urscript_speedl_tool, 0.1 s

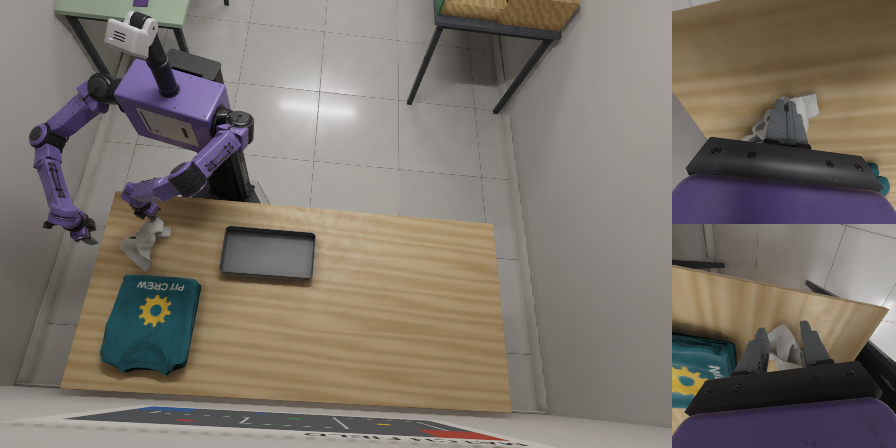R -779 1532 532, 0 100 0, -31 0 95, 45. L -596 1600 646, -1 100 0, 92 1 -39, 4. Base. Camera 2479, 9 92 37, 100 -10 0

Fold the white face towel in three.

speedl(in_tool([-0.098, -0.101, 0.002, 0.00, -0.01, -0.40]), a=5) # right
rq_move(134) # right
speedl(in_tool([0.037, 0.112, -0.101, 0.01, -0.01, 0.17]), a=5) # left
rq_move(255) # left
set_base([0.000, 0.000, 0.00])
